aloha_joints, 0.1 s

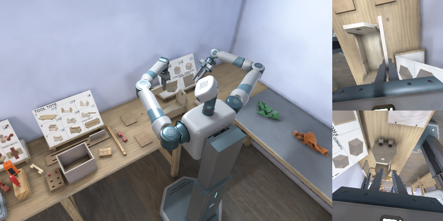R joints 104 72 -99 100 130 -74 -65, 551 -349 1183, 2 64 -77, -100 3 0, 32. L joints 93 -5 -89 57 92 -90 -29, 686 -126 1099, 0 -3 -100, 100 -2 1, 9. Torso joints 813. Base. Camera -550 711 2342, 57 -40 -71, -55 -83 3
[1.620, -0.092, -1.561, 0.995, 1.614, -1.572, -0.507, 0.07, 1.812, 1.264, -1.725, 1.749, 2.271, -1.299, -1.133, 0.25, 0.813, 0.000, 0.000, 0.000]

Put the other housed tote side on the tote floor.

[1.598, -0.047, -1.564, 1.134, 1.601, -1.558, -0.414, 0.00, 1.811, 1.264, -1.725, 1.747, 2.272, -1.300, -1.134, 0.25, 0.813, 0.000, 0.000, 0.000]
